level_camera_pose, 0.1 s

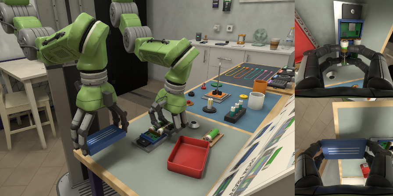R -124 301 450, 0 100 0, 67 0 74, 106, tips 18 -61 148, 18 60 147, -18 60 147, -18 -61 147. L 52 360 573, -14 98 14, -72 -20 66, 12, tips 18 15 130, 18 -14 130, -18 -14 130, -18 15 130. Base. Camera 386, -1 40 92, 100 2 0
R469575363500600500567500574106t500500500i500500500m500500500r500500500 L513590393486598514428480566012t500500500i500500500m500500500r500500500 B500500500

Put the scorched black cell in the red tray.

R469575363500600500567500574091t500523502i500459498m500459499r500545498 L513586392486598513431481570000t500488493i500518489m500518489r500481488
